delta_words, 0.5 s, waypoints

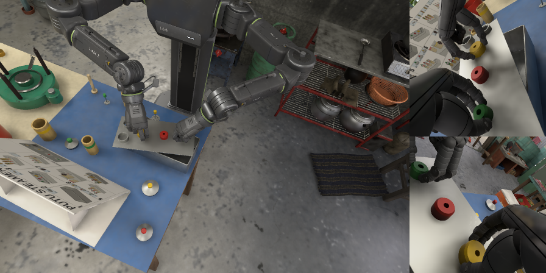R -116 678 420, -1 100 -1, 29 0 -96, 27, tips 12 17 104, 20 55 105, 6 57 105, -9 36 47, -19 35 43. L 24 678 413, 0 100 0, 96 0 28, 15, tips 13 -27 103, 20 -55 105, 4 -54 104, -9 -36 47, -18 -35 42. Base. Camera 805, 12 84 52, 99 -14 0

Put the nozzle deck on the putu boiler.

R right 15 down 7 away 22 cw 15 close 15t502529490i498486495m499483492r500500500l500500500 L right 8 down 8 near 15 cw 15 close 15t503476489i498512496m500513493r500500500l500500500 B500500500
